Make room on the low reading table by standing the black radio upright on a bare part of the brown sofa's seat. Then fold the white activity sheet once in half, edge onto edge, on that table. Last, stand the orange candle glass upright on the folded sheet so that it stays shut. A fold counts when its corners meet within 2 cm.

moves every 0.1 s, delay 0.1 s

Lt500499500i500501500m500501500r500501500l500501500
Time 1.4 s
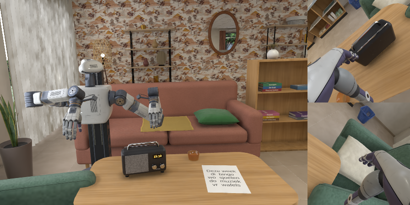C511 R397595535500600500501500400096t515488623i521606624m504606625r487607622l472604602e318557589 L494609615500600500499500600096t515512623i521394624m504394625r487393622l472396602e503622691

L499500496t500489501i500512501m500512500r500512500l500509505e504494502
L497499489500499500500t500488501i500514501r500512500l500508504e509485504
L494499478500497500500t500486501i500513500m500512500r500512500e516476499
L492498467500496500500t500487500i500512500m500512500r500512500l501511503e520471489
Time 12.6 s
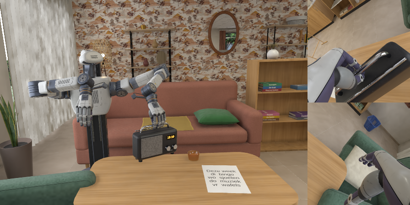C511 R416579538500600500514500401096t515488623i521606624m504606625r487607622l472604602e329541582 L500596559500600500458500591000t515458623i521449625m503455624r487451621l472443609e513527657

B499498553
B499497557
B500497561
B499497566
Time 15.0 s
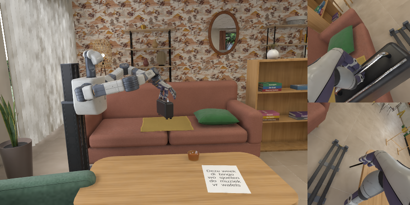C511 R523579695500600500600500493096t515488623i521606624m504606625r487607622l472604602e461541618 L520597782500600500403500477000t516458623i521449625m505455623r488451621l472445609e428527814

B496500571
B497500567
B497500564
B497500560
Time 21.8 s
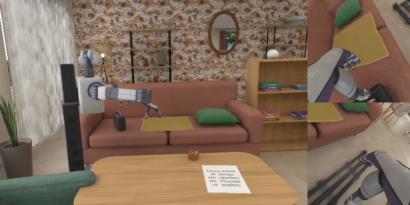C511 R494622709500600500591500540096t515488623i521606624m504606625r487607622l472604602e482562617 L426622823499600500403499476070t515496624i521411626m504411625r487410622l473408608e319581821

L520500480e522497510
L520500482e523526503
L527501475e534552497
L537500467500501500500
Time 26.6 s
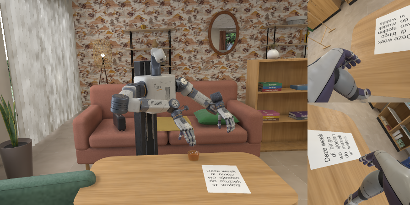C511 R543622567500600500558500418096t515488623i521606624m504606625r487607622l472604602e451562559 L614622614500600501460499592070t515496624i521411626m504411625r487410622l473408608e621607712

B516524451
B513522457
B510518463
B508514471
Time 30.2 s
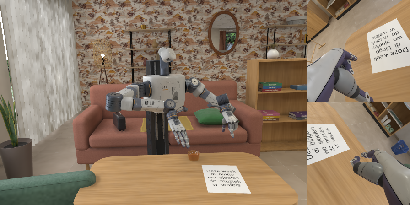C511 R534622560500600500540500408039t546579594i523621617m504644610r483640603l462622586e441562572 L613622592500600500479500598071t515512623i515397625m506456574r490460566l478461560e641607684

Rt506505489i501505497m500503498
Rt505505489i500505496m500503498
Rt503504490i500504496
Rt500503493i500505496
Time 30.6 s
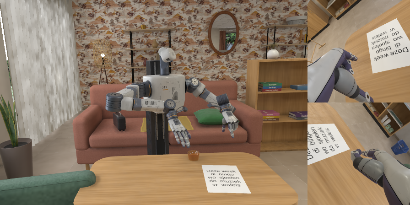C511 R534622560500600500540500408037t554585580i524626614m504648607r483640603l461623585e441562572 L613622592500600500479500598071t515512623i515397625m506456574r490460566l478461560e641607684

hold
Rt498501498
Rt498500499
hold
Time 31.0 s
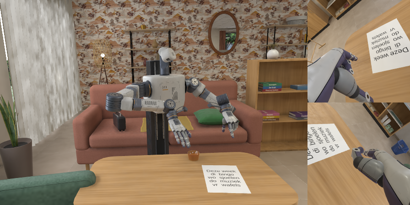C511 R534622560500600500540500408036t553588575i524628612m504648607r483640603l461623585e441562572 L613622592500600500479500598071t515512623i515397625m506456574r490460566l478461560e641607684

Rt499500499
Rt499500499
hold
Rt499500500
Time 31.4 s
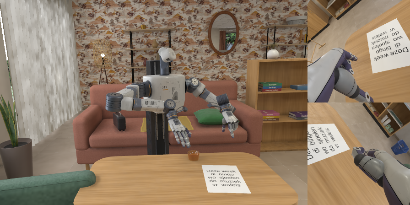C511 R534622560500600500540500408036t551587573i524628612m504648607r483640603l461623585e441562572 L613622592500600500479500598071t515512623i515397625m506456574r490460566l478461560e641607684

Rt499500500
hold
Rt502500501
hold
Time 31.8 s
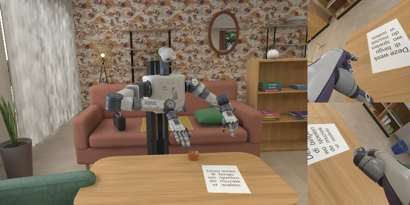C511 R534622560500600500540500408036t550588573i524628612m504648607r483640603l461623585e441562572 L613622592500600500479500598071t515512623i515397625m506456574r490460566l478461560e641607684

hold
hold
hold
hold
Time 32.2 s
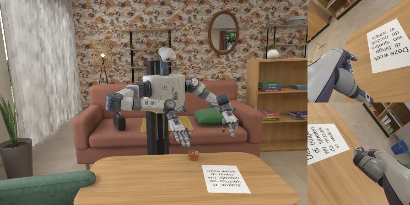C511 R534622560500600500540500408036t552588575i524628612m504648607r483640603l461623585e441562572 L613622592500600500479500598071t515512623i515397625m506456574r490460566l478461560e641607684

hold
hold
hold
hold
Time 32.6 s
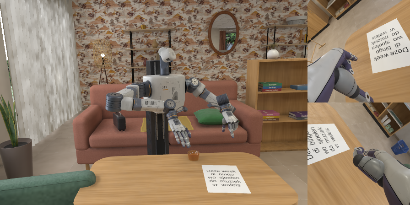C511 R534622560500600500540500408036t552588575i524628612m504648607r483640603l461623585e441562572 L613622592500600500479500598071t515512623i515397625m506456574r490460566l478461560e641607684

hold
hold
hold
hold
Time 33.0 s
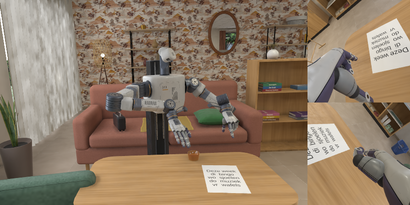C511 R534622560500600500540500408036t553588575i524628612m504648607r483640603l461623585e441562572 L613622592500600500479500598071t515512623i515397625m506456574r490460566l478461560e641607684

hold
hold
hold
hold
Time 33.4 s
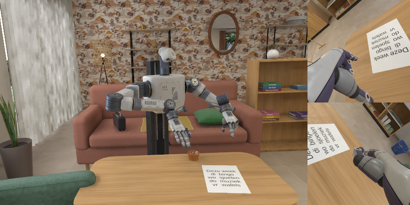C511 R534622560500600500540500408036t552588575i524628612m504648607r483640603l461623585e441562572 L613622592500600500479500598071t515512623i515397625m506456574r490460566l478461560e641607684

hold
hold
hold
hold
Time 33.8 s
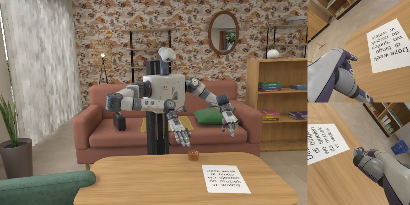C511 R534622560500600500540500408036t552588575i524628612m504648607r483640603l461623585e441562572 L613622592500600500479500598071t515512623i515397625m506456574r490460566l478461560e641607684

hold
R500501499 L500501501t500497501i500501501
R503505496501498499500 L502504506499501500500t500484502i500512501
R507511491502496498500 L504509514497502500500t500484501
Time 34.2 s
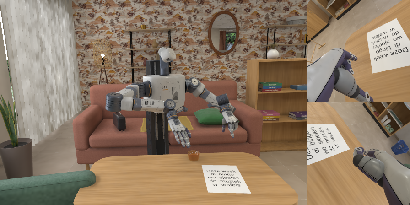C511 R534622560500600500540500409036t552588575i524629612m504648607r483640603l461623585e441562572 L613622592500600500479500598068t515511624i515398625m506456574r490460566l478461560e641607685

R512519485503492497500 L508517525494504499500t500488500i500512500
R516526479503489495500 L510524535492505499500t500492499i500511499
R520533474504487494500 L513530543491506499500i500511500
R522536471505486493500 L513531546490507499500t500489500m500500499r500500499
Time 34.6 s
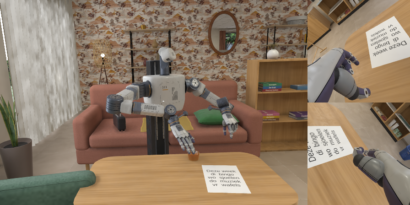C511 R539630554505600504551501414036t553588575i524629612m504648607r483640603l461623585e442565572 L616629602501600492485508598042t515493624i515416625m506456574r490460566l478461560e643606700

R522535473505487493500 L512529543491507499500t500495500m500500499r499500500e508450569
R520532474504488494500 L511527539491506499500t500496500m501500500r499500500e507445554
R518530477504489494500 L510525536492506499500t501492500i501511499m500500499r500500499l501500499
R516528479503489495500 L508525533493506500500t500499500i500503500m500500501r501500500l501500500
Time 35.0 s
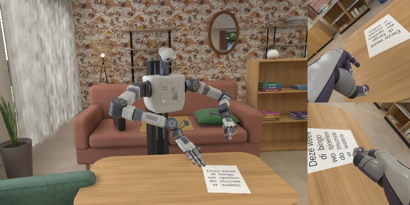C511 R547643544511599512565502424036t552588575i524629612m504648607r483640603l461623585e446570572 L621640618501598480493520598032t515486624i515421626m507456574r490460566l478461559e647589727

R514528482503490495500 L507524531494506500500i500497500
R513528484503491495500 L506525529492505500500i499494500m500500501r500500501
R511532486502494496500 L505525528489503498500
R508533489501496498500i500501499 L504526527485500497500
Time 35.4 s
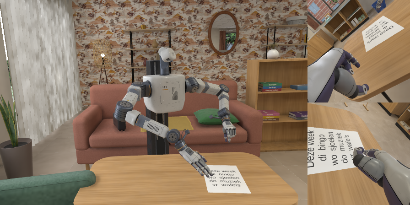C511 R553654537515597518574501433036t552588575i524629612m504648607r483640603l461623585e454575571 L624649629500595470501530595031t515485624i515421625m506456575r490460566l479461559e645578738

R504529494 L503523523483498496500
R502521497 L502521519481497496500
R501511499i500503498 L500519515481497496500
L500520514481497496500
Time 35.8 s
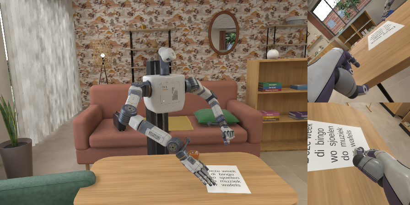C511 R554664535516597519576501435035t552588575i524627613m504648607r483640603l461623585e460581571 L626657636505586449500551586032t515485624i515421625m506456575r490460566l479461559e625593755

L499520513481497496500
Ri501500500 L499521513481498496500
Ri500499500 L499520512482498496500
L499517510484498497500
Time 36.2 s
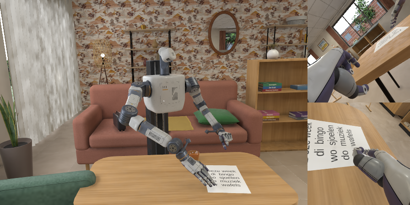C511 R554664535516597519576500435037t553588575i524630611m504648607r483640603l461623585e460582571 L626664641511570429501571570032t515485624i515421625m506456575r490460566l479461559e602608759

Ri500501499 L499513507487498498500
Ri500504497 L499509505491499499500
hold
Ri500503498 L500501501499500500500
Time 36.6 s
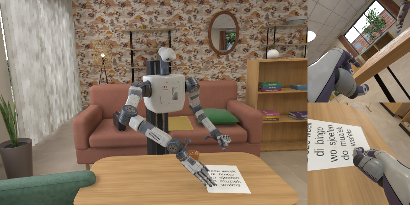C511 R554664535516597519576500435036t552588575i524628612m504648607r483640603l461623585e460582571 L626668643514557419501581558032t515485624i515421625m506456575r490460566l479461559e591616756

hold
Ri500499500
hold
R500504500
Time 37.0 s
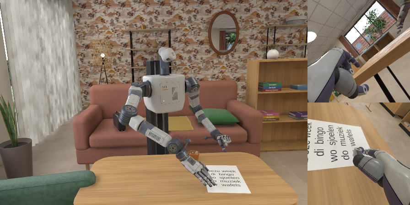C511 R554664535516597519576500435036t552588575i524629611m504648607r483640603l461623585e460582571 L626668643514557419501581558032t515485624i515421625m506456575r490460566l479461559e591616756

R500509501
R500514501i500500501
R500516501
R500515500
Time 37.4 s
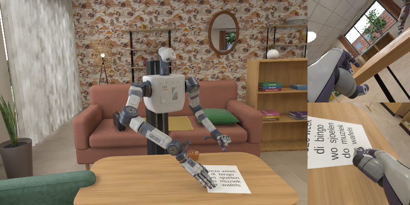C511 R554668535516597519576501435036t552588575i524630611m504648607r483640603l461623585e461583572 L626668643514557419501581558032t515485624i515421625m506456575r490460566l479461559e591616756

R500512500
R499509500r500499501
hold
R499506501501500501500
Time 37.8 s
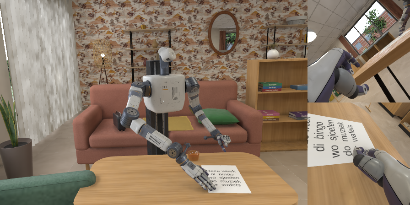C511 R555671535517597518576498435037t553588575i524630611m505649606r484641601l461623585e462586573 L626668643514557419501581558032t515485624i515421625m506456575r490460566l479461559e591616756

R499506501i499500500
hold
hold
R502504506
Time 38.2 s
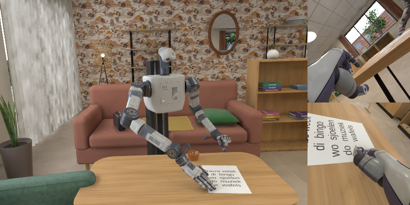C511 R555671534518597517576497435037t552588575i525630610m505649606r484641601l461623585e462586573 L626668643514557419501581558032t515485624i515421625m506456575r490460566l479461559e591616756

R505504512
R509504520502499502500i500499501e506496498
R512504527t500500499
R515503532502498502500
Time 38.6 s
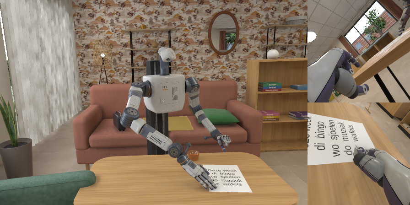C511 R557671539518597517576497435038t552588575i524631610m504650606r483642600l461623585e462586573 L626668643514557419501581558032t515485624i515421625m506456575r490460566l479461559e591616756

R517503535
R517503536t501500499
R517503535502499502500
R517503535502498502500
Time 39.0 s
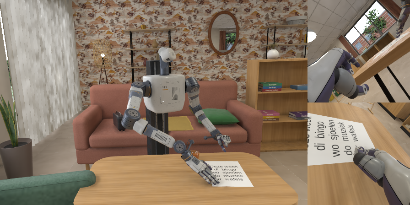C511 R564671550518597518577498436038t553588573i524631610m504650606r483642600l461623585e464588573 L626668643514557419501581558032t515485624i515421625m506456575r490460566l479461559e591616756

R517503535
R517502535
R517502535t501500501
R517502535501498501500t501501501
